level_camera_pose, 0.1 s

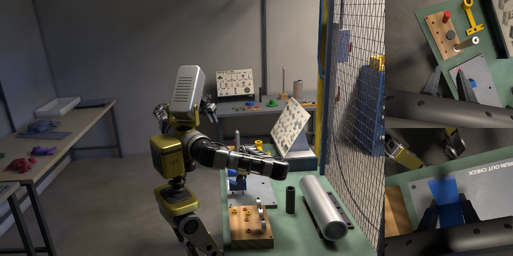R 159 906 1483, -26 97 2, 6 0 100, 40. L 71 676 1899, 36 91 18, 75 -17 -64, 32. Base. Camera 1775, -3 35 94, 100 10 0
R540726621474597502506500600040 L518669725536591518575483436032 B500500500

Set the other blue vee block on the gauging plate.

R540727621474597502506500600027
